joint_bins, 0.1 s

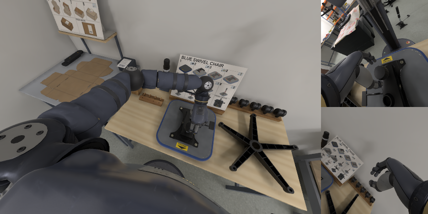R joints 65 86 -36 110 94 -61 6, 510 -385 533, 32 11 -94, 88 32 34, 17, tips 15 31 124, 23 62 125, 6 63 125, -10 40 66, -21 39 60. L joints 72 8 -90 77 110 -88 -98, 400 -46 194, 1 -1 -100, 97 24 0, 66, tips 15 -6 124, 24 -87 125, 6 -87 126, -10 -40 66, -22 -40 59. Torso joints 729. Base. Head 21 57. Camera 116 25 728, 51 20 -84, 36 -93 0

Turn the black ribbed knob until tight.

128 128 128 128 128 128 128 45 128 128 128 128 128 128 128 128 128 128 128 128 128 128 128 129 128 129 129 129 127 129 176 128 128 128 128 128 128 128 128 128 128 128 128 128 128 128 128 128 128 128 128 128
